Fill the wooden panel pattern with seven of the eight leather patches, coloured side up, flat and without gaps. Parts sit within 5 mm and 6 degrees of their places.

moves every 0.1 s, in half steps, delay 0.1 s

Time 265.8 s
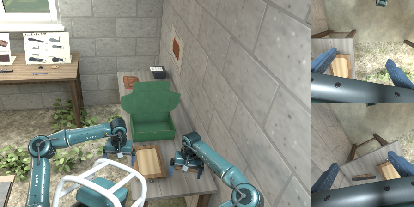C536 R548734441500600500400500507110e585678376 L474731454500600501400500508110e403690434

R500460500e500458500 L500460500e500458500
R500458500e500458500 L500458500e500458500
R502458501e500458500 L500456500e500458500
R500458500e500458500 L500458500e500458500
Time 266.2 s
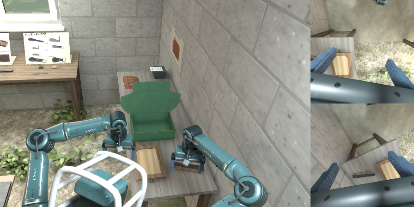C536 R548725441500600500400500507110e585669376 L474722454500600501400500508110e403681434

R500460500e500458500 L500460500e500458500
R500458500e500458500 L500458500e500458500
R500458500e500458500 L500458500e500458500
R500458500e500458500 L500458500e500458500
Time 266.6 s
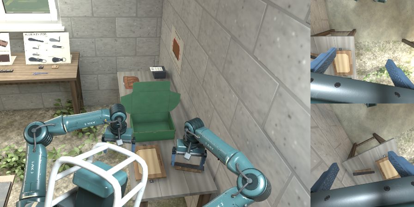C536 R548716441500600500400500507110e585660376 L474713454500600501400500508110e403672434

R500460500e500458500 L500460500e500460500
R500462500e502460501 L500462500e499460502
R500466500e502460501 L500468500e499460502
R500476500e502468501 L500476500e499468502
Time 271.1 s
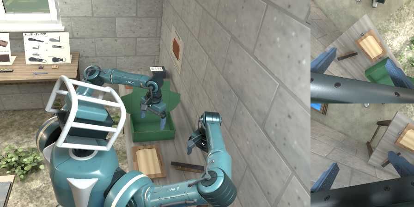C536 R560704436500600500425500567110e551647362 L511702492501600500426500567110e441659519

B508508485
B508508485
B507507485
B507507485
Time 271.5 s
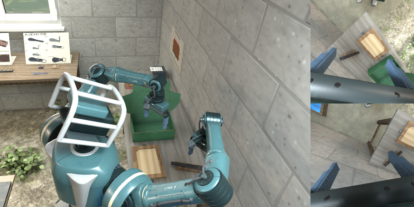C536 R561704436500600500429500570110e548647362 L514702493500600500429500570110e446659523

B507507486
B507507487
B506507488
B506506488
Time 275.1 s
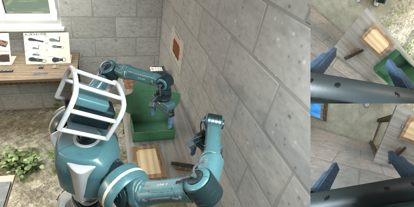C536 R562704433500600500436500577110e541647361 L521702495500600500437500578110e457659533

B496514480
B496517477
B495519473
B494522470
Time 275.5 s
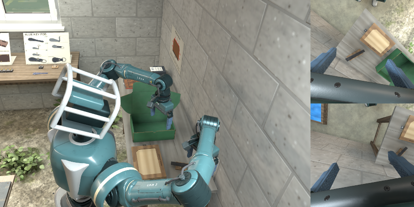C536 R557704430500600500441500581110e532647359 L520702494501600500441500581110e458659536

B494524467
B494526464
B493528461
B492530459
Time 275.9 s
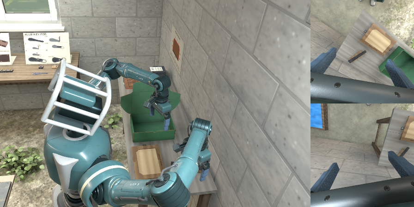C536 R549704425500600500449500586110e517647357 L518702493501600500449500586110e460659540

B492531456
B492533453
B492535452
B491537450
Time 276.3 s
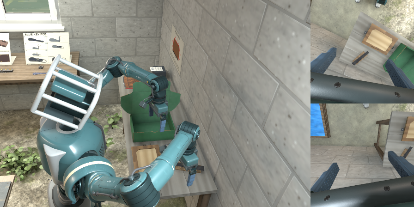C536 R537704420500600500460500592110e497647356 L515702491501600500461500592110e464659545

B491538448
B490538446
B490539445
B490540444
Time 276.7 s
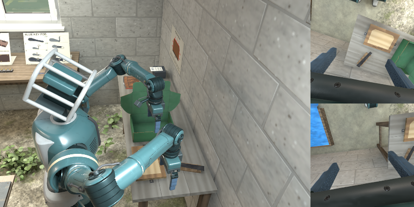C536 R522704416500600500475500597110e473647359 L511702490501600500475500597110e469659550

B491541444
B491542443
B490542442
B490542442
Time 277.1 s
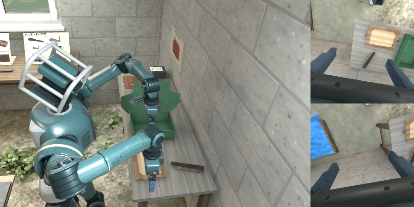C536 R505704414500600500491500600110e447647366 L507702488501600500491500600110e475659556

B490542442
B490542442
B490542442
B490542442
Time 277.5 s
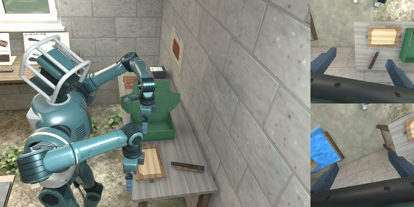C536 R488704415500600500508500600110e423647378 L502702488501600500508500600110e483659560

B491541444
B491540445
B491538447
B491537447
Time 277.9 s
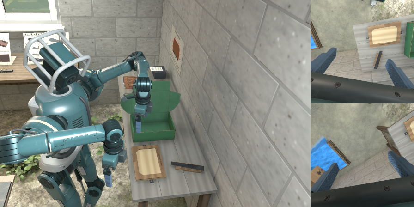C536 R472704419500600500524500597110e402647393 L498702489501600500525500597110e490659562

B491536450
B491535451
B492533454
B492532456
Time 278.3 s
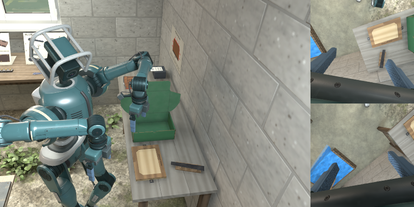C536 R458704424500600500539500592110e385647409 L494702490501600500539500592110e498659563

B492530459
B493527462
B494525464
B494524467
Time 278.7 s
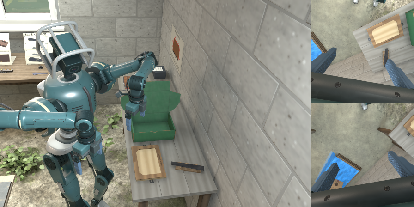C536 R447704431500600500550500587110e372647425 L491702491500600500550500587110e504659564

B494522470
B495519474
B496517476
B496514480
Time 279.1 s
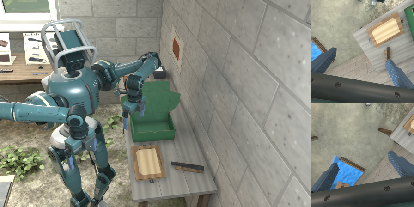C536 R440704436500600500557500582110e365647437 L489702492500600500558500582110e508659563

B496511484
B497509488
B498507491
B499504494
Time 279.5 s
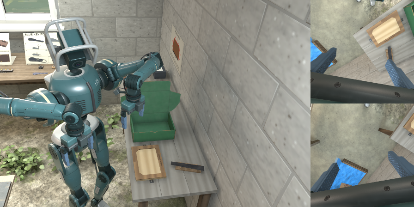C536 R436704439500600500561500579110e361647444 L488702493500600500562500579110e510659563

hold
hold
hold
hold
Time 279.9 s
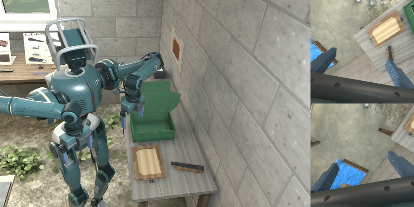C536 R435704440500600500562500578110e360647445 L487702493500600500563500578110e511659563

L503504502500500500496
L519522512500496500500
L536542522500492500494
L554562531500488500500
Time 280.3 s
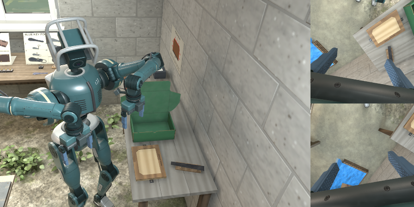C536 R435704440500600500562500578110e360647445 L489703493501600500562500579106e512660564

L564572538500486500495
L569580542500484500500
L570580543500484500494
L569580542500486500500e524538551
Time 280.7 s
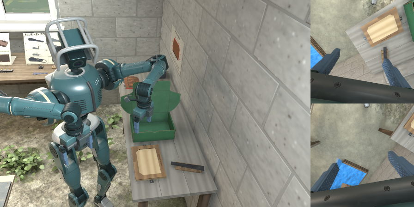C536 R435704440500600500562500578110e360647445 L502718501501600499553500585095e519668574

L570580540500486500494e520536550
L570578540500484500500e517540543
L571580542500484500494e515540544
L569578542500484500500
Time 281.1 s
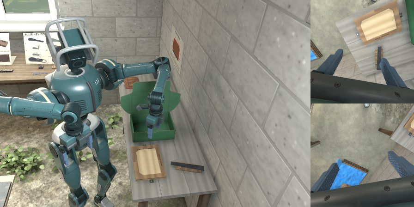C536 R435704440500600500562500578110e360647445 L517735510500600500544500590083e524676584

L569578542500484500500
L570578540500486500500
L570580540500486500500
L570580540501484498500
